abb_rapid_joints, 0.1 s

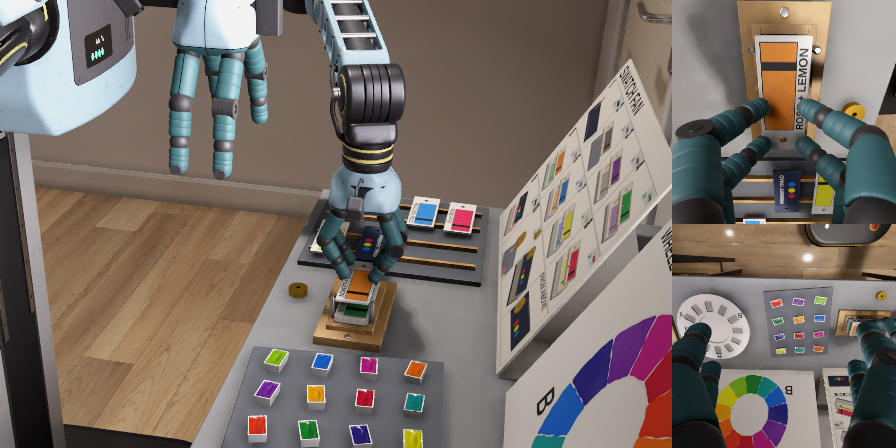R joints 137 79 -107 115 -69 112 129, 366 -348 320, 0 0 -100, 0 100 0, 112, tips 19 -66 131, 19 66 131, -19 66 131, -19 -66 131. L joints 91 -7 -108 64 -81 74 -112, 467 -94 63, 0 0 -100, -100 3 0, 21, tips 19 18 130, 19 -19 131, -19 -19 131, -19 18 131. Torso joints 637. Base. Camera 579 -1092 611, -13 89 -44, 99 16 3
T_ROB_R: MoveAbsJ [136.6,78.9,-106.8,115.0,-69.1,112.3,129.0], vmax, fine, tool0;
T_ROB_R: g_MoveTo 111.7;
T_ROB_R: Set_thumb [18.6,-65.9,131.2];
T_ROB_R: Set_index [18.6,65.7,131.2];
T_ROB_R: Set_middle [-18.6,65.7,131.2];
T_ROB_R: Set_ring [-18.6,-65.7,131.2];
T_ROB_L: MoveAbsJ [91.3,-7.5,-108.0,63.9,-80.5,74.4,-112.0], vmax, fine, tool0;
T_ROB_L: g_MoveTo 21.2;
T_ROB_L: Set_thumb [18.6,18.3,130.3];
T_ROB_L: Set_index [18.6,-19.1,130.7];
T_ROB_L: Set_middle [-18.6,-19.0,130.8];
T_ROB_L: Set_ring [-18.6,18.4,130.6];
Set_torso [636.9];
Set_base [0.0,0.0,0.0];

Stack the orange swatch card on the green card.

T_ROB_L: MoveAbsJ [90.3,-7.9,-108.6,63.0,-81.0,73.6,-112.2], vmax, fine, tool0;
T_ROB_L: g_MoveTo 6.5;
T_ROB_L: Set_thumb [18.6,-1.7,121.4];
T_ROB_L: Set_index [18.6,10.9,115.6];
T_ROB_L: Set_middle [-18.6,11.0,115.8];
T_ROB_L: Set_ring [-18.6,-10.6,115.6];
Set_base [0.1,0.0,0.0];
